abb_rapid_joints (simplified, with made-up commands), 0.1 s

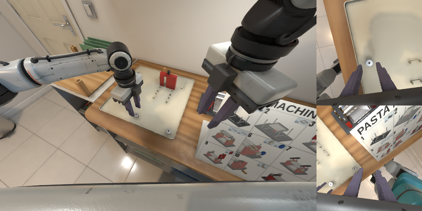R joints 125 42 -97 128 -59 88 155, 300 -139 231, 0 0 -100, -95 -32 0, 37. L joints 84 30 -88 101 85 -90 134, 443 103 66, 0 0 -100, 89 -45 0, 41. Torso joints 387. Base. Camera 144 -1 488, 61 -1 -80, -2 -100 0
T_ROB_R: MoveAbsJ [125.3,42.5,-96.8,128.2,-59.1,87.9,155.2], v10, fine, tool0;
T_ROB_R: g_MoveTo 36.7;
T_ROB_L: MoveAbsJ [84.2,30.2,-87.7,101.4,84.9,-90.5,134.2], v10, fine, tool0;
T_ROB_L: g_MoveTo 41.1;
Set_torso [387.1];
Set_base [0.0,0.0,0.0];

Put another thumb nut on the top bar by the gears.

T_ROB_L: MoveAbsJ [82.4,30.4,-88.6,100.8,83.0,-88.9,133.5], v100, fine, tool0;
